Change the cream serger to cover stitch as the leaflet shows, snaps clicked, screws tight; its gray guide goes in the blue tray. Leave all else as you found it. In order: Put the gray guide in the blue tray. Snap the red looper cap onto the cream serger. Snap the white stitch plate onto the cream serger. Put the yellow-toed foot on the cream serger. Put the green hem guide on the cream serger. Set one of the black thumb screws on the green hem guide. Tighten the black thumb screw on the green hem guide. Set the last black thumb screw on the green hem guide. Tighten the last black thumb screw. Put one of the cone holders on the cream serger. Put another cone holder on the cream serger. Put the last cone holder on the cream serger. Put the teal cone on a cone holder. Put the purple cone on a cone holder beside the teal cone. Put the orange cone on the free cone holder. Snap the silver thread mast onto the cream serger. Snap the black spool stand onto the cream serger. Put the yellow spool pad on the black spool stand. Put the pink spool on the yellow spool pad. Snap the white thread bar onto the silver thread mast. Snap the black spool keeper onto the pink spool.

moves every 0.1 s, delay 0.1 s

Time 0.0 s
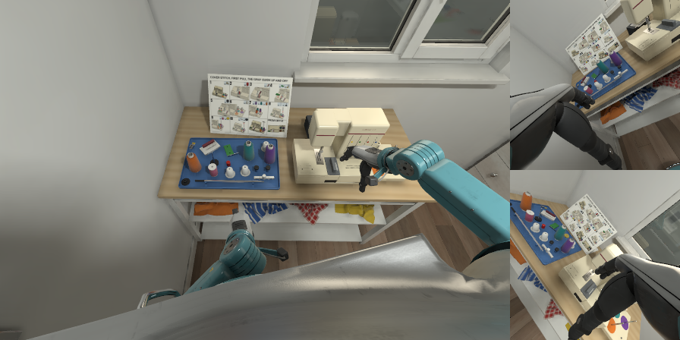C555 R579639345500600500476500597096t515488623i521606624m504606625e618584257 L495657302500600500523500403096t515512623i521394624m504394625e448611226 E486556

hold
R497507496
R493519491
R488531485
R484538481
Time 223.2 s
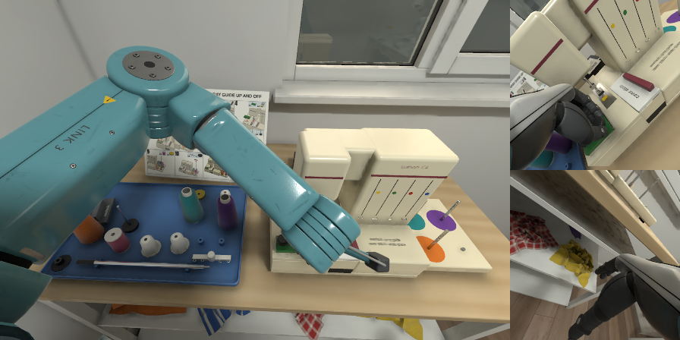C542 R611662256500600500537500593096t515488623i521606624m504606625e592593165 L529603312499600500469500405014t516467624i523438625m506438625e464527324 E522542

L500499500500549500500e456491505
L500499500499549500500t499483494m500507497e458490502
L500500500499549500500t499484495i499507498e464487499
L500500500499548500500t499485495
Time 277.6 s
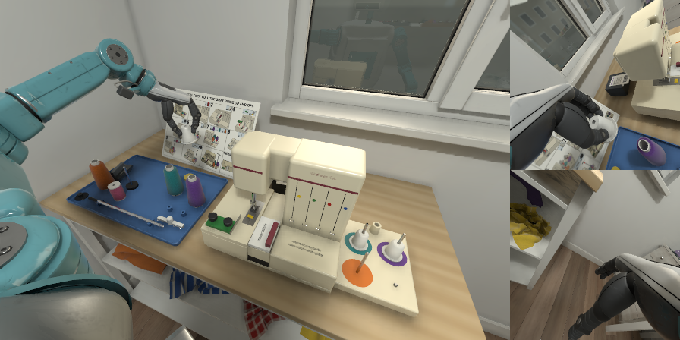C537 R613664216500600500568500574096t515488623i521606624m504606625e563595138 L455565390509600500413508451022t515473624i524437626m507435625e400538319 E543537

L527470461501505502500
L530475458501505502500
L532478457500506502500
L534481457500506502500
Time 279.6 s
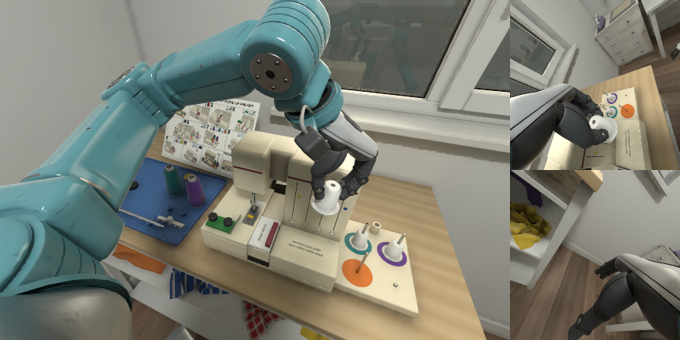C537 R613664216500600500568500574096t515488623i521606624m504606625e563596138 L538560315494600505404496472022t515473624i524437626m507435625e458532344 E543537

L537543505498496497500
L536544506498496497500
L536544507498495497500
L535543508498495497500
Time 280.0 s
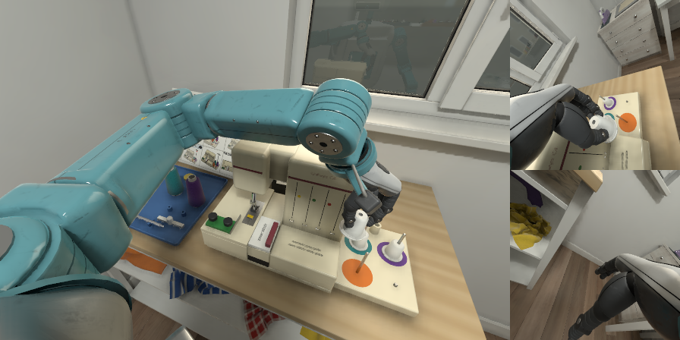C537 R613664216500600500568500574096t515488623i521606624m504606625e563595138 L554578316497600502406498466022t515473624i524437626m507435625e470542344 E543537

L533541507499496497500
L524535505499497498500e513517496
L514528504
L505516503500499499500
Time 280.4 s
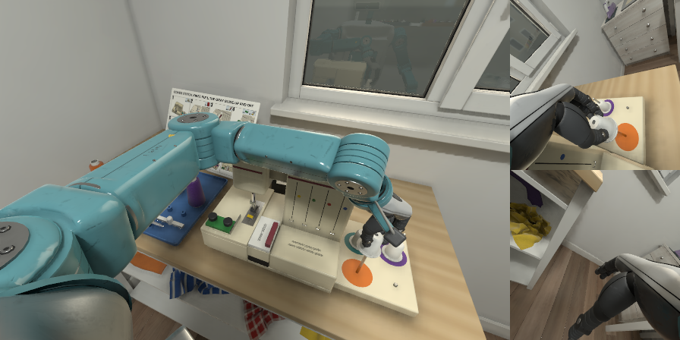C537 R613664216500600500568500574096t515488623i521606624m504606625e563596138 L564593318499600500407499462022t515473624i524437626m507435625e476550342 E543537

hold
hold
hold
L500500501t503484496m499507498
hold
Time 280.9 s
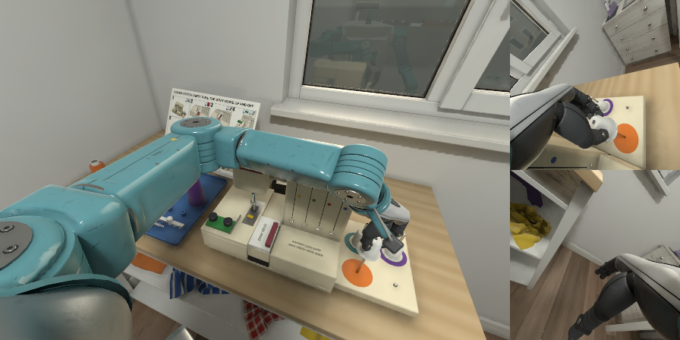C537 R613664216500600500568500574096t515488623i521606624m504606625e563596138 L565595318500600500408500462022t515473624i524437626m507435625e476551342 E543537

L500503501
L500508501499500499500
L500515501499500498500
L500522501
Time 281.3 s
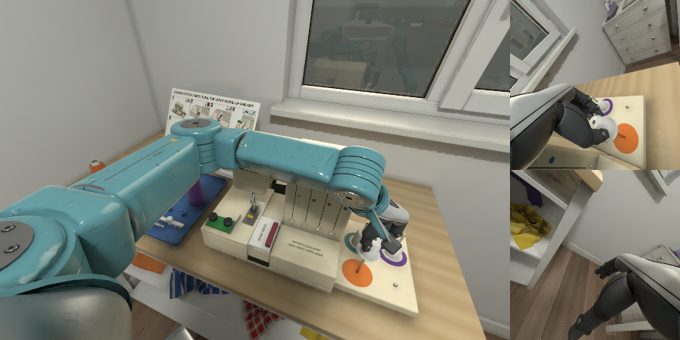C537 R613664216500600500568500574096t515488623i521606624m504606625e563596138 L565597318501600499408500462022t516473624i524437626m506435625e475553342 E543537

L500530500
L501537500
L500537500
L500530500e499513497
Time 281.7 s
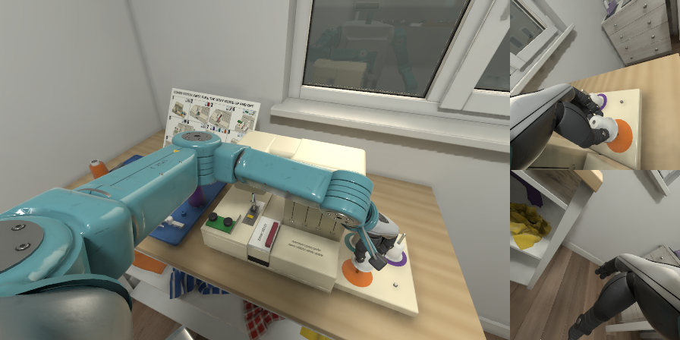C537 R613664216500600500568500574096t515488623i521606624m504606625e563596138 L565608319501600499408501462022t516473624i524437626m506435625e475559341 E543537

L500518499
L500507500
hold
Lt501484496
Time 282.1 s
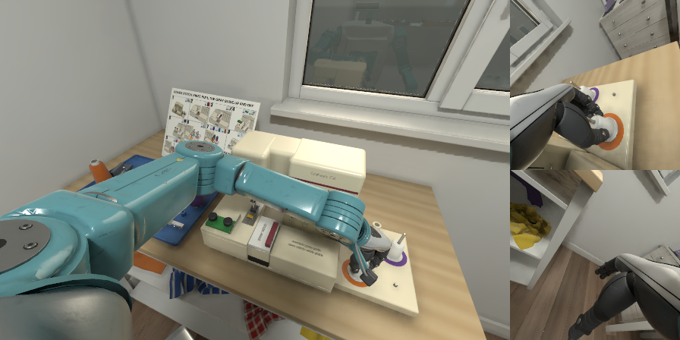C537 R613664216500600500568500574096t515488623i521606624m504606625e563595138 L565617318502600499408501462022t516473624i524437626m506435625e474563340 E543537

hold
Lt500488497i499507498m500505498
Lt500496499i500502499m500502499
Lt500501500i500499500m500499500
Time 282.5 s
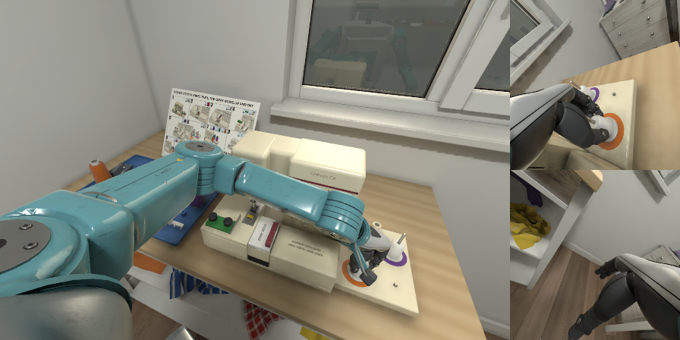C537 R613664216500600500568500574096t515488623i521606624m504606625e563595138 L565617318502600499408501462022t516473624i524437626m506435625e474563340 E543537

Lt501501500i500498500m500499500
Lt501502500i500498500m500498500
Lt501502500i500498500m500498500
Lt500505500i500493500m500494500
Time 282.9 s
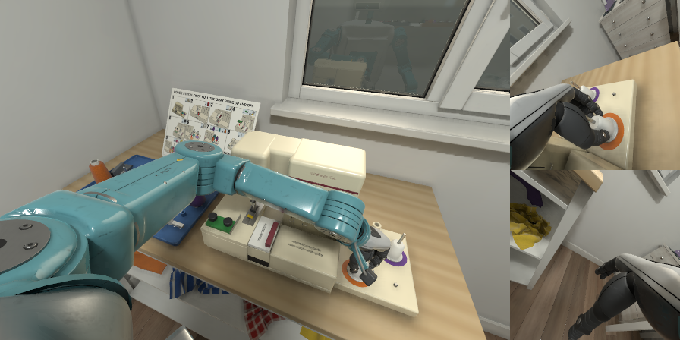C537 R613664216500600500568500574096t515488623i521606624m504606625e563595138 L565617318502600499408501462027t516475625i524434626m506433625e474563340 E543537

Lt499509500i500489500m500490500
Lt499507500m500492500
Lt499504500
Lm501499500
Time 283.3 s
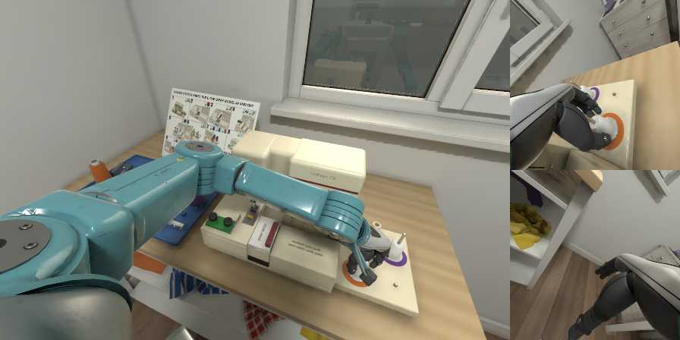C537 R613664216500600500568500574096t515488623i521606624m504606625e563595138 L565617318502600499408501462044t516483625i524424626m506424625e474563340 E543537

hold
L500498500
L500487500
L500473500t500502500i499498500m500498500
L497461498501500500500t500507500i499493500m500493500
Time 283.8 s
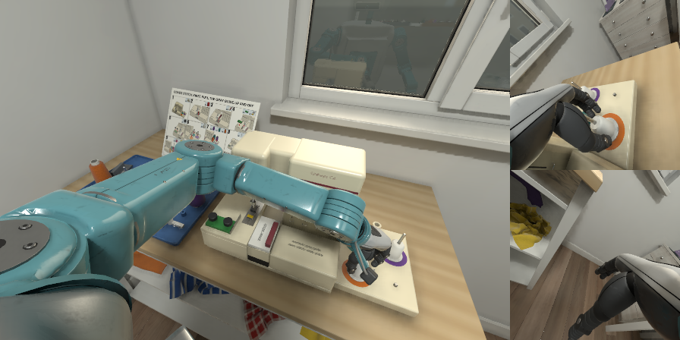C537 R613664216500600500568500574096t515488623i521606624m504606625e563595137 L565615318502600499408501462045t515483625i524423626m507423625e474562340 E543537

L494455496502501500500
L491449494503502500500e498470506
L490446494504502500500
L489444494505502500500
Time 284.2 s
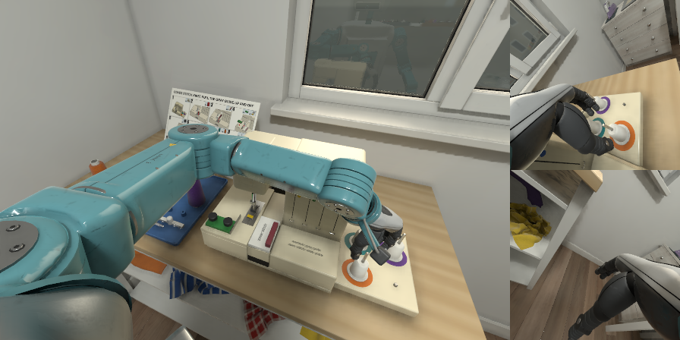C537 R613664216500600500568500574096t515488623i521606624m504606625e563595138 L563596317502600502407503463058t515489625i523417626m507417625e474552342 E543537

L488445494505502500500
L483446496505501499500
L478448500504500499500
L469454507503500500500e475473502
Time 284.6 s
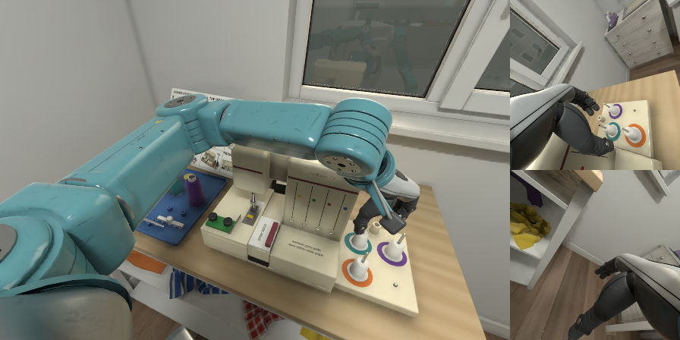C537 R613664216500600500568500574096t515488623i521606624m504606625e563595138 L556570315504599510406507466059t515490625i523416626m507417625e471537344 E543537

L462462513503500500500e463478502
L456471519503499500500
L453478522502498500500
L451485525501497501500
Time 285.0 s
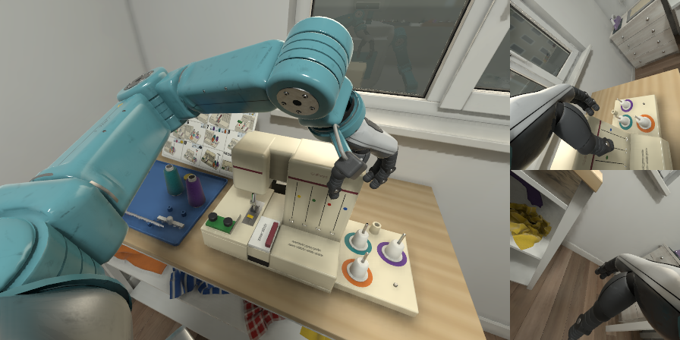C537 R613664216500600500568500574096t515488623i521606624m504606625e563596138 L542556320505599514407509466059t515490625i523416626m507417625e458531344 E543537

L450490526500497501500
L450494527500497501500
L450497528500497501500
L450500529500497501500
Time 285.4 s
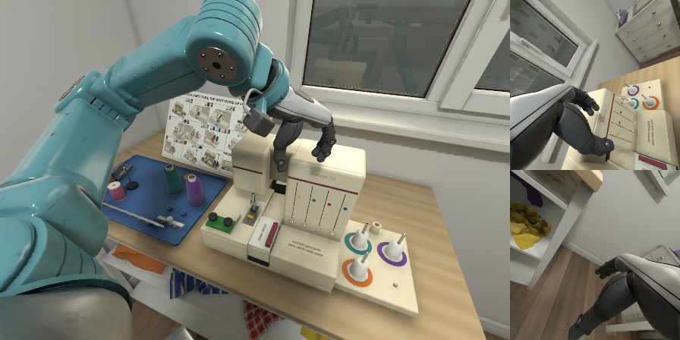C537 R613664216500600500568500574096t515488623i521606624m504606625e563596138 L518551333504599515408509462059t515490625i523416626m507417625e427534338 E543537

L450502529500496500500
L451504529500496500500
L451505529500496501500
L452507530500495501500
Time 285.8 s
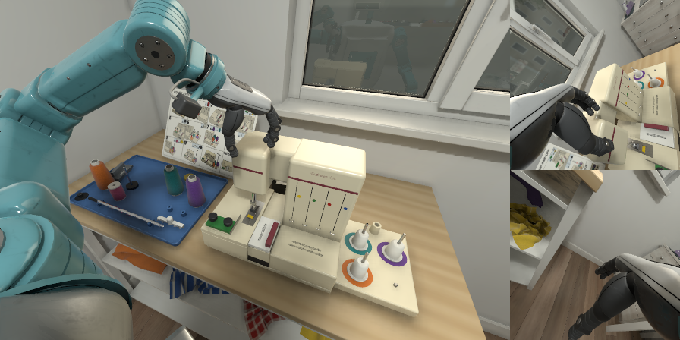C537 R613664216500600500568500574096t515488623i521606624m504606625e563595138 L499551343503599515410510457059t515490625i523416626m507417625e410537328 E543537

L453510531500494501500e469506467
L453513531500493502500
L454515531500492502500
L456518531500491502500
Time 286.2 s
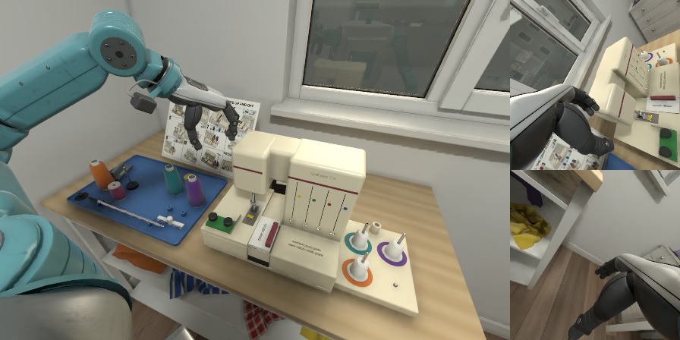C537 R613664216500600500568500574096t515488623i521606624m504606625e563595138 L479555356501599515414508450059t515490625i523416626m507417625e396539313 E543537

L457520531501490502500
L459523531501489502500e491501483
L460525531501488503500e493503487
L462528531501487503500e496501492
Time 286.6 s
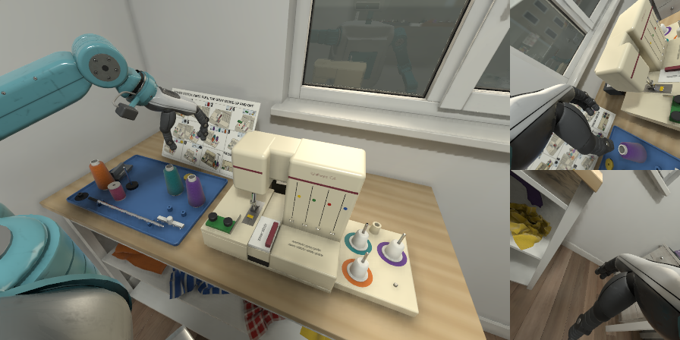C537 R613664216500600500568500574096t515488623i521606624m504606625e563595137 L458565371495599515423506437059t515490625i523416626m507417625e390539303 E543537

L464531532501486504500e499500498
L467534531501485504500
L470536531501485504500
L473537530501484504500
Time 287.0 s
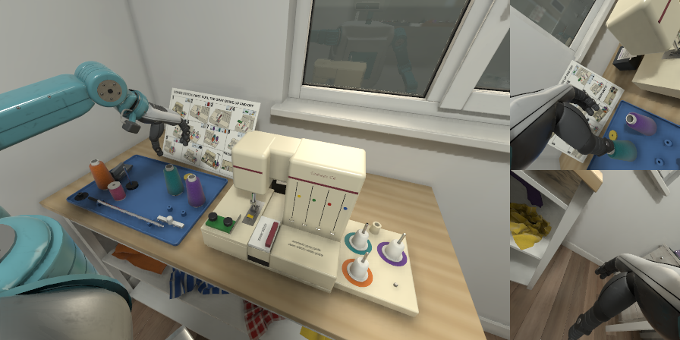C537 R613664216500600500568500574096t515488623i521606624m504606625e563595137 L442579385487598514437503422059t515490625i523416626m507417625e390539303 E543537

L476537528501484504500
L482532523501486504500
L488524516501490503500
L495513509501495502500
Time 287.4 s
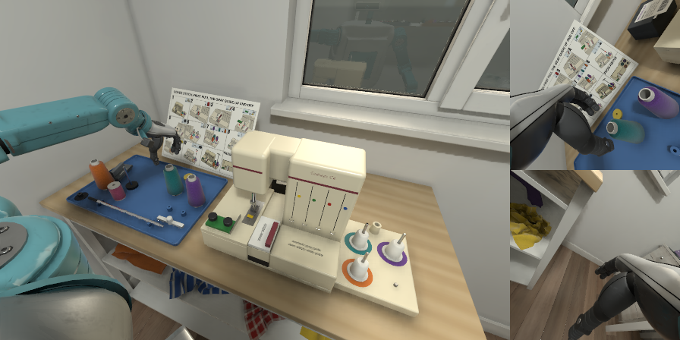C537 R613664216500600500568500574096t515488623i521606624m504606625e563595137 L433592394480597511453500412059t515490625i523416626m507417625e392539307 E543537

hold
hold
L501500499500500500500
L501502500
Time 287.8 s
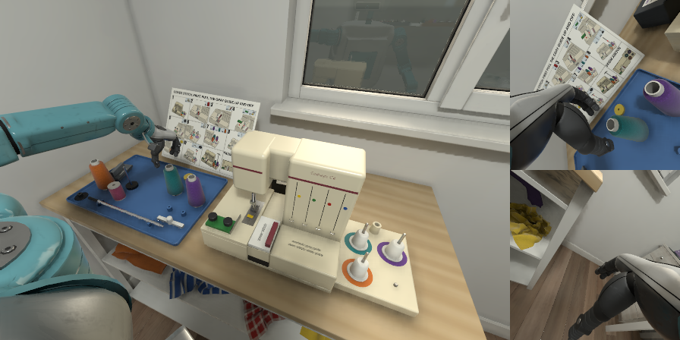C537 R613664216500600500568500574096t515488623i521606624m504606625e563595137 L432595397477597511457500410059t515490625i523416626m507417625e393539309 E543537

L501512500
L502523500499500500500
L503527500
L502525500
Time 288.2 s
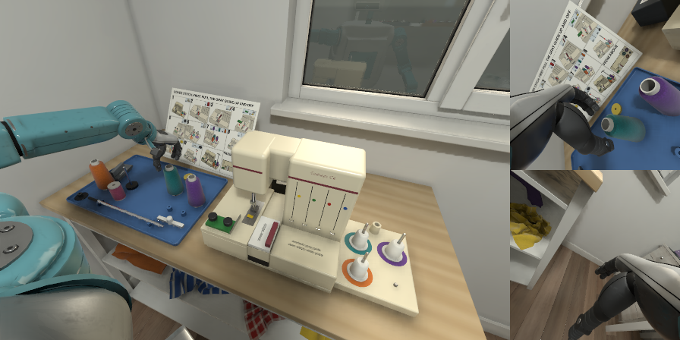C537 R613664216500600500568500574096t515488623i521606624m504606625e563595137 L432602397477597510458499409059t515490625i523416626m507417625e394539311 E543537

L500522499
L500519500
L500512500
hold
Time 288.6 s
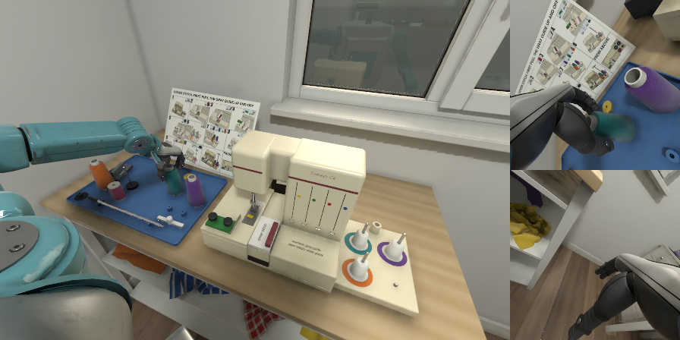C537 R613664216500600500568500574096t515488623i521606624m504606625e563595137 L432611397477597510458499409059t515490625i523416626m507417625e396540313 E543537

hold
Lt500496500i500502500m500503500
Lt500493500i500504500m500505500
hold
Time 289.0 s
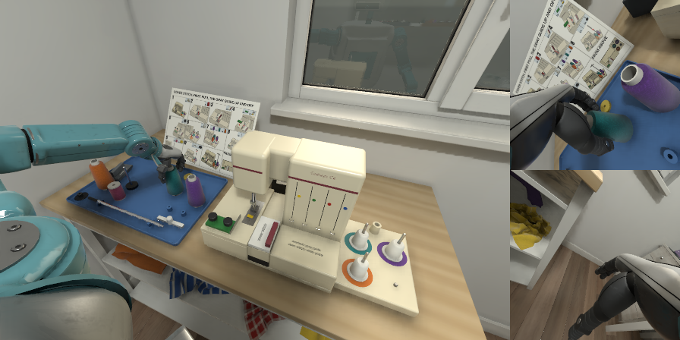C537 R613664216500600500568500574096t515488623i521606624m504606625e563595137 L432611397477597510458499409054t515487625i523418626m507419625e396540313 E543537

Li500504500m500505500
Lt500496500i500505500m500505500
Lt500496500i500505500m500505500
Lt500496500i500506500m500505500
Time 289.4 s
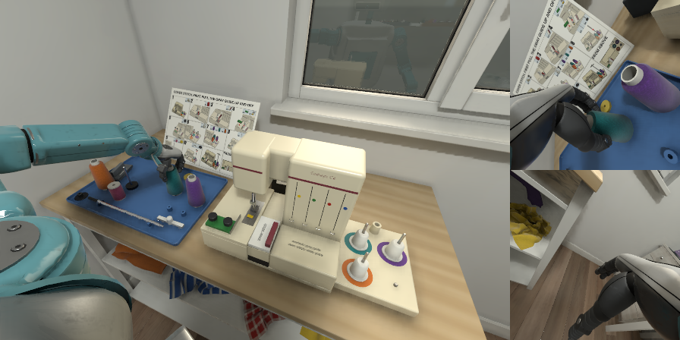C537 R613664216500600500568500574096t515488623i521606624m504606625e563595137 L432611397477597510458500409043t515482625i523423626m507425625e396540313 E543537

Lt500496500i500506500m500505500
Lt500497499i500502499m500502499
Lt500489498i500505499m500504499
Lt501481496i499508498m499507498
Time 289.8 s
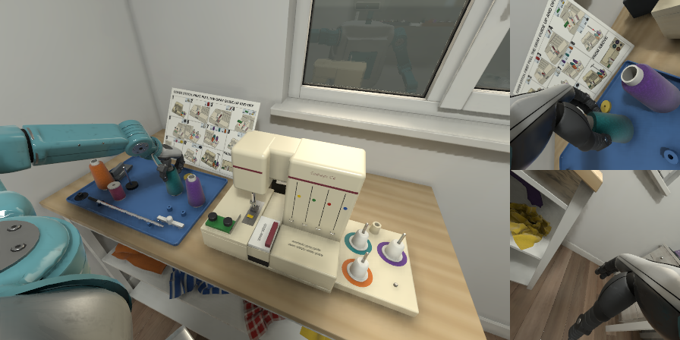C537 R613664216500600500568500574096t515488623i521606624m504606625e563595137 L432611397477597510458500409040t515481624i524426625m507427625e396540313 E543537

Lt501480495i499509498m499508497
Lt502480495i499511498m499510497
hold
hold
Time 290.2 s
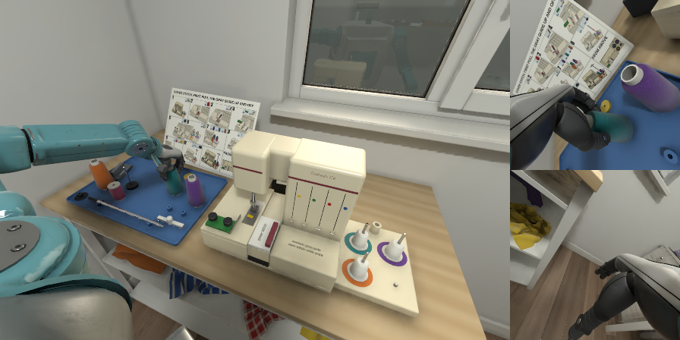C537 R613664216500600500568500574096t515488623i521606624m504606625e563595137 L432611397477597510458500409038t516479624i524426625m506427625e396540313 E543537

L502486501t501481496
L506472503498501500500e499502499
L515463509495503500500
L524459515492506501500
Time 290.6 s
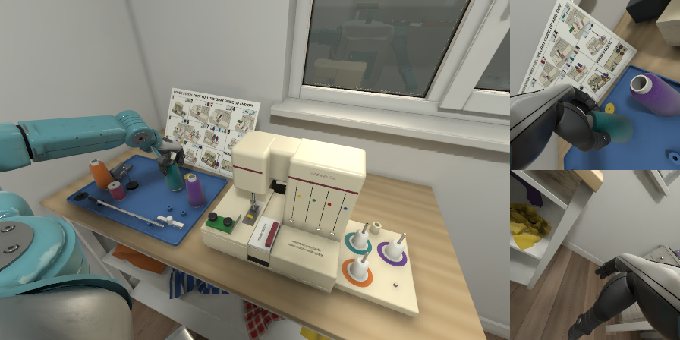C537 R613664216500600500568500574096t515488623i521606624m504606625e563596138 L434603398478597508457498410037t516479624i524427625m506427625e395540312 E543537

L531458518491507502500
L535458517491507502500
L540463512492506501500
L546469507493504501500
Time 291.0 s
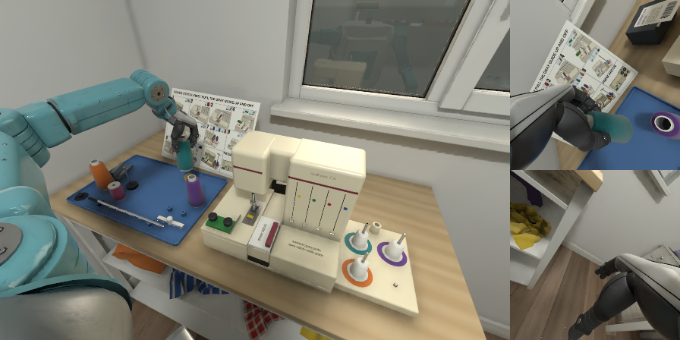C537 R613664216500600500568500574096t515488623i521606624m504606625e563596138 L450584404476597497447484416037t516479624i524427625m506427625e409540327 E543537

L551476503494502500500
L553480499496500500500
L554484496497499499500
L554487495498499498500e532491516
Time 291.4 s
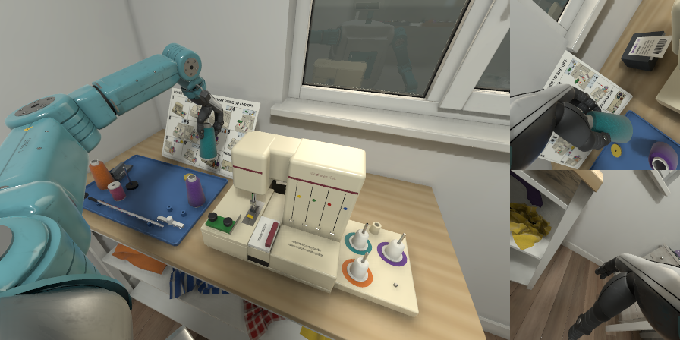C537 R613664216500600500568500574096t515488623i521606624m504606625e563596138 L472575404476597490446479418037t516479624i524427625m506427625e424539337 E543537

L555490493498499498500e533490514
L555490492498498498500e536494513
L555492491498498498500e537496511
L554494491499498498500
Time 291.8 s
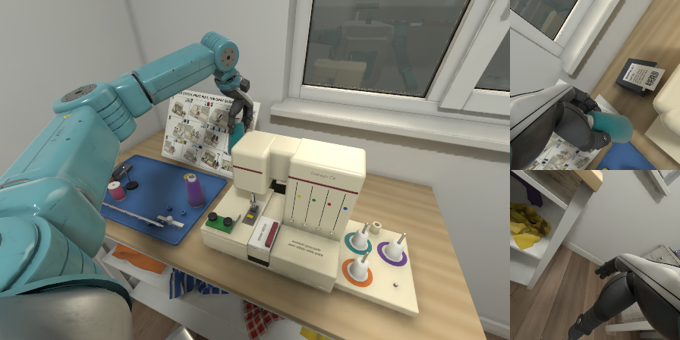C537 R613664216500600500568500574096t515488623i521606624m504606625e563595138 L496571401479597487447477418037t516479624i524427625m506427625e439536342 E543537

L554494490499498498500
L555494489499498497500
L555495489499497497500
L554496488500497497500
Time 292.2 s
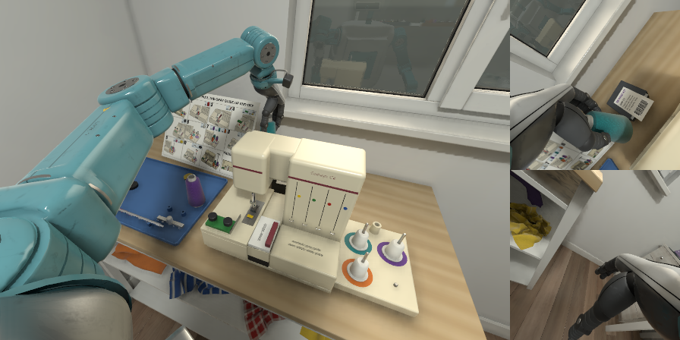C537 R613664216500600500568500574096t515488623i521606624m504606625e563595137 L519569396483597484450478416037t516479624i524427625m506427625e456534345 E543537

L554496488500497497500
L555497487500497497500e545492494
L555497486500498498500
L554497485501498498500
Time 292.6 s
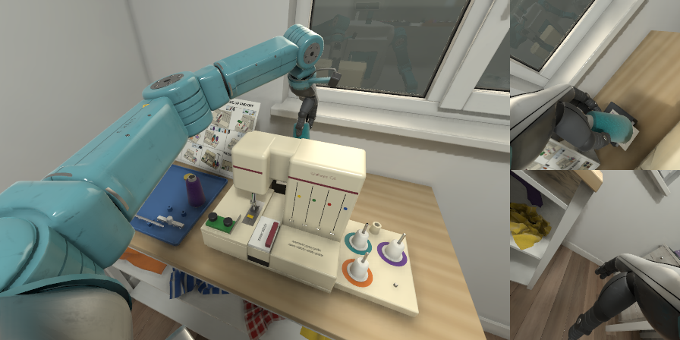C537 R613664216500600500568500574096t515488623i521606624m504606625e563596138 L543568391487598483452479415037t516479624i524427625m506427625e476532342 E543537

L554498484501498497500
L553498482501498497500
L552498479502499498500
L550499478503499499500
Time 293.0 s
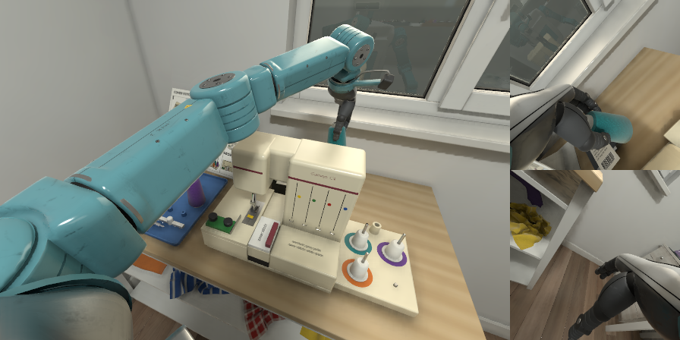C537 R613664216500600500568500574096t515488623i521606624m504606625e563596138 L566567383491598484454481413037t516479624i524427625m506427625e497530333 E543537

L539501480t500480495m501510497
L527502482502500500500
L521501485503501500500
L521501485e527496469
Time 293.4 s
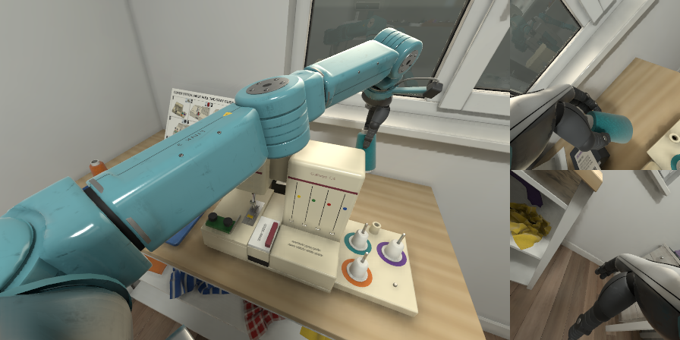C537 R613664216500600500568500574096t515488623i521606624m504606625e563596138 L579568375491599487454484413037t515479624i524427625m507427625e512529321 E543537

L517501485502501500500e514500484
L510502484503501501500e489504514
L502504486503501501500
L501506486502502501500
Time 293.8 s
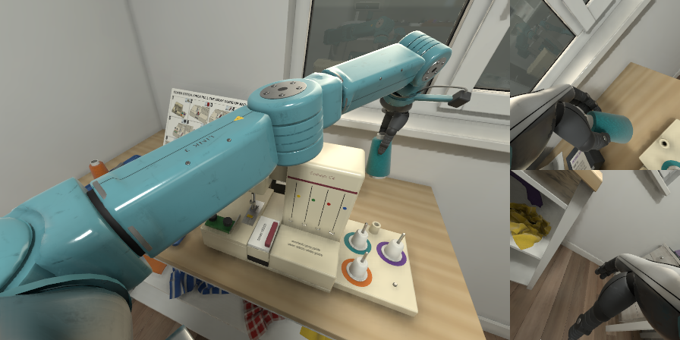C537 R613664216500600500568500574096t515488623i521606624m504606625e563595137 L584569368490599491453487413037t515479624i524427625m507427625e511530321 E543537

L504504485502502501500
L504504484502502501500
L502504485502502501500
L497506480503503502500
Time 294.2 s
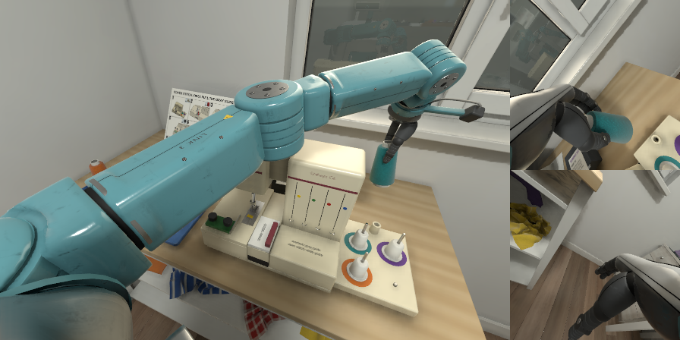C537 R613664216500600500568500574096t515488623i521606624m504606625e563595138 L585571362489599495450490414037t515479624i524427625m507427625e508531325 E543537

L489509470505505503500
L483512464507506504500
L479514459508507505500e480500514
L478516457509507505500
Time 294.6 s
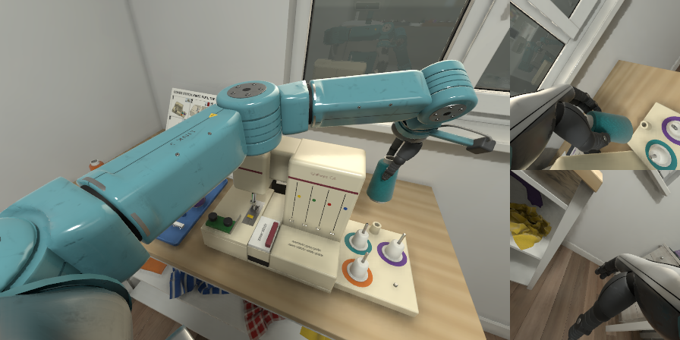C537 R613664216500600500568500574096t515488623i521606624m504606625e563595137 L580575350484599504445495417037t515479624i524427625m507427625e502533330 E543537

L482517466507505504500t502480495i498511498
L489517480504503503500
L496511491
L499504497
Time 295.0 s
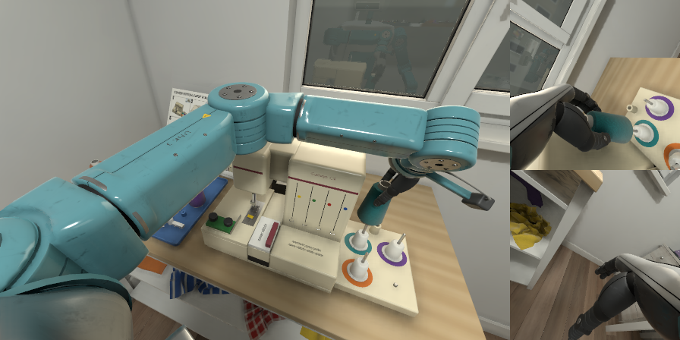C537 R613664216500600500568500574096t515488623i521606624m504606625e563596138 L573582339480597515439500420037t515479624i524427625m507427625e497534333 E543537

hold
hold
L501509499499500499500
L501519498
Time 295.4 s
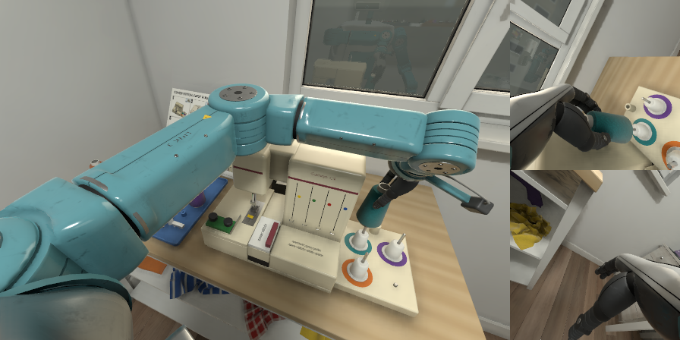C537 R613664216500600500568500574096t515488623i521606624m504606625e563596138 L573584338481597514439499420037t515479624i524427625m507427625e497535334 E543537

L500526499500500499500
L500529500
L500531500e501513500
L500530500
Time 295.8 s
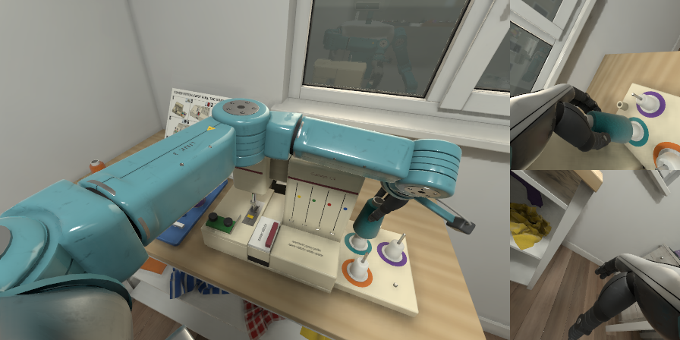C537 R613664216500600500568500574096t515488623i521606624m504606625e563596138 L574594338482597514439500420037t515479624i524427625m507427625e497540334 E543537

L500524500
L500518500
L500510500
hold
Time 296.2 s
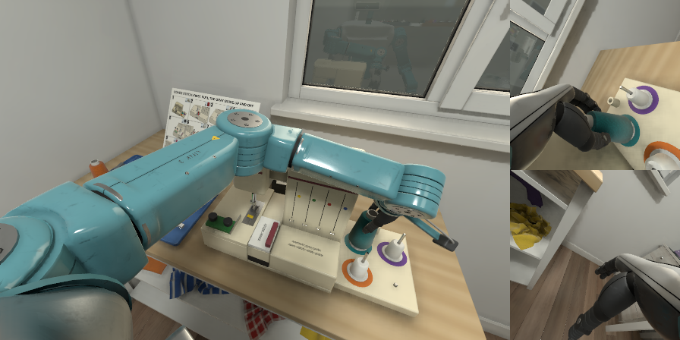C537 R613664216500600500568500574096t515488623i521606624m504606625e563595138 L573604338482597514440500420037t515479624i524427625m507427625e498545333 E543537

hold
Lt502485497i499508498m500507498
Lt500495499i499503499m500503499
Lt500501500i500499500m500499500
Lt500501500i500499500
Lt500501500i500498500m500498500
Lt500502500i500498500m500498500
Lt500506500i500494500m500494500
Lt500509500i500491500m500491500
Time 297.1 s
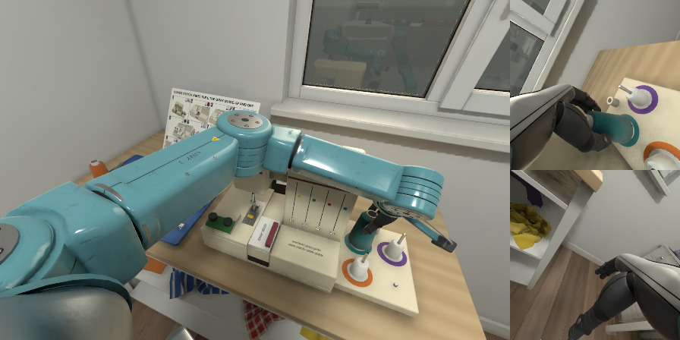C537 R613664216500600500568500574096t515488623i521606624m504606625e563595138 L573604338482597514439500420043t515482624i524424625m507425625e498545334 E543537

Li500493500
hold
hold
Lm499500500
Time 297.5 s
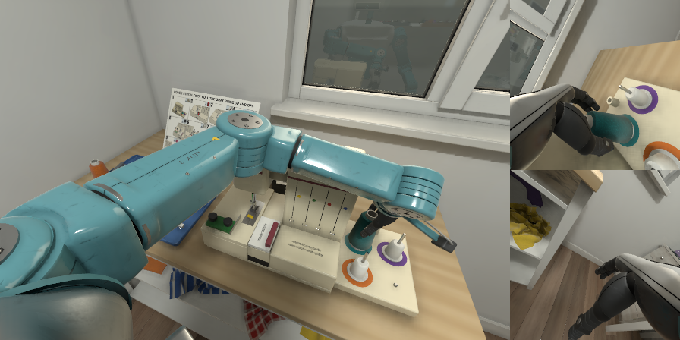C537 R613664216500600500568500574096t515488623i521606624m504606625e563595138 L573604338482597514439500420060t515490624i524416625m507416625e498545334 E543537

L500498500
L500487500
L500473500t500499500
L502462499500499499500
L503457498499497499500e502475498
